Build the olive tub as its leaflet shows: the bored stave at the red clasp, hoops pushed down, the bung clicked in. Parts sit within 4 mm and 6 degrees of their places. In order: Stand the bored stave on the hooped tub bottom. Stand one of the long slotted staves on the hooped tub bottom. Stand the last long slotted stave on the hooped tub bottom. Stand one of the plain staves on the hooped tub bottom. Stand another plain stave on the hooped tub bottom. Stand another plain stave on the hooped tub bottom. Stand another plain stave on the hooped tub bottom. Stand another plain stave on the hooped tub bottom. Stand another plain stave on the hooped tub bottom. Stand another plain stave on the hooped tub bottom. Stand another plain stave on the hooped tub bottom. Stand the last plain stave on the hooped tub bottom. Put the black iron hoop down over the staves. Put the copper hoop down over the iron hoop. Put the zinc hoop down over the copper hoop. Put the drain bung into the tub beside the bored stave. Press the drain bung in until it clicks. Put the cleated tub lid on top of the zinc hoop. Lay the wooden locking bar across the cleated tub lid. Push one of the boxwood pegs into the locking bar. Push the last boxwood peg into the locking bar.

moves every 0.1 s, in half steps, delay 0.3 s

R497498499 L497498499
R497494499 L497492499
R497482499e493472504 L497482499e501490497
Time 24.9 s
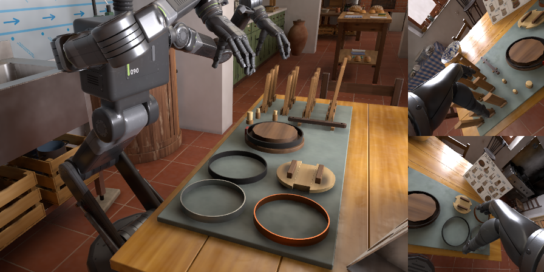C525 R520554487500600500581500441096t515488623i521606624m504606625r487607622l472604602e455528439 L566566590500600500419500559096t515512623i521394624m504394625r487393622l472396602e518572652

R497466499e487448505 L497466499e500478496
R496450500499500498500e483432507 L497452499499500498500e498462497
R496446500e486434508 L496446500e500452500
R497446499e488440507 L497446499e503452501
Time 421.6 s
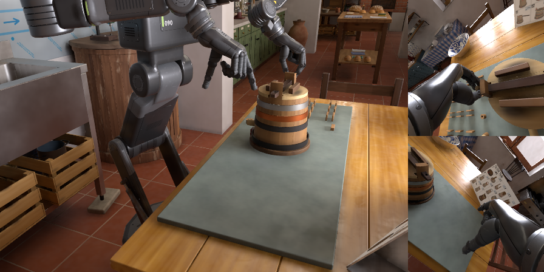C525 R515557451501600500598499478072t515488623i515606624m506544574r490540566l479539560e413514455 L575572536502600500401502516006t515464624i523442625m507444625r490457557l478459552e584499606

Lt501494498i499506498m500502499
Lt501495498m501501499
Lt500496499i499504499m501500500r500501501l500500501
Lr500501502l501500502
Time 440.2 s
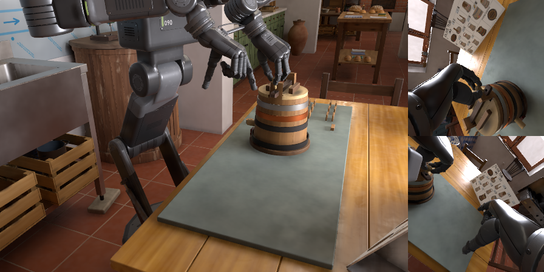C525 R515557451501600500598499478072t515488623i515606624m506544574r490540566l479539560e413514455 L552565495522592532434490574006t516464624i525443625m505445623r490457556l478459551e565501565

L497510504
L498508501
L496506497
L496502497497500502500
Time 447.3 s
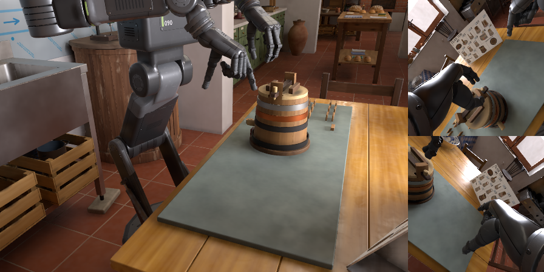C525 R515557451501600500598499478072t515488623i515606624m506544574r490540566l479539560e413514455 L541548501503600499435503576041t515481624i523426625m506426625r490460566l479461559e575496581

hold
L499498503
hold
hold
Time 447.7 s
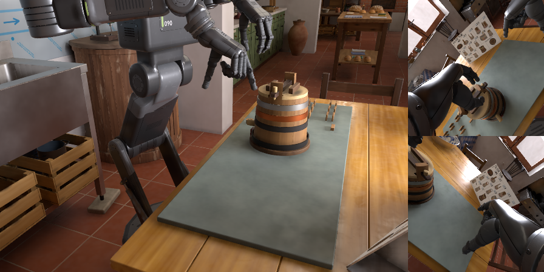C525 R515557451501600500598499478072t515488623i515606624m506544574r490540566l479539560e413515455 L537544505503600499435503576041t515481624i523426625m506426625r490460566l479461559e575493582

hold
L498498501
hold
hold
hold
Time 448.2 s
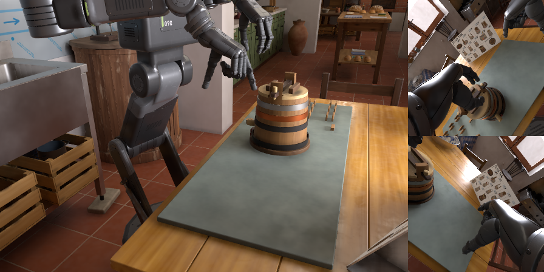C525 R515557451501600500598499478072t515488623i515606624m506544574r490540566l479539560e413515455 L537544505503600499435502576041t515481624i523426625m506426625r490460566l479461559e575493582

hold
hold
hold
hold
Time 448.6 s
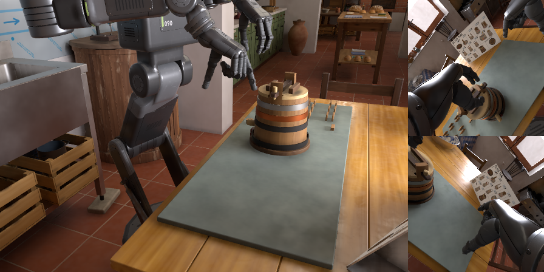C525 R515557451501600500598499478072t515488623i515606624m506544574r490540566l479539560e413515455 L537544505503600499435502576041t515481624i523426625m506426625r490460566l479461559e575493582

hold
hold
hold
hold
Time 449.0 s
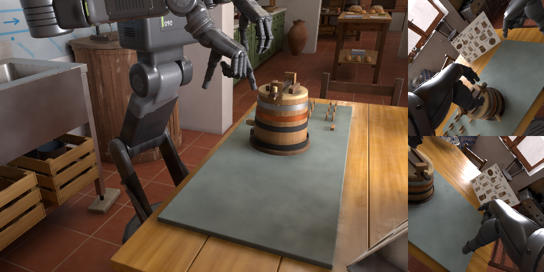C525 R515557451501600500598499478072t515488623i515606624m506544574r490540566l479539560e413515455 L537544505503600499435502576041t515481624i523426625m506426625r490460566l479461559e575493582

hold
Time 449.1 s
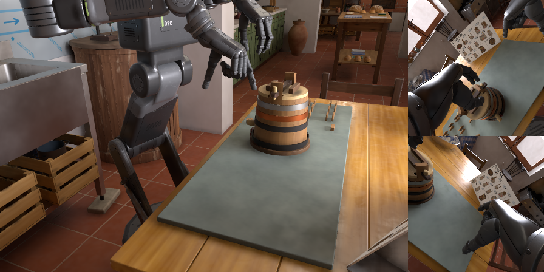C525 R515557451501600500598499478072t515488623i515606624m506544574r490540566l479539560e413515455 L537544505503600499435502576041t515481624i523426625m506426625r490460566l479461559e575493582

hold
hold
hold
hold
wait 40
done
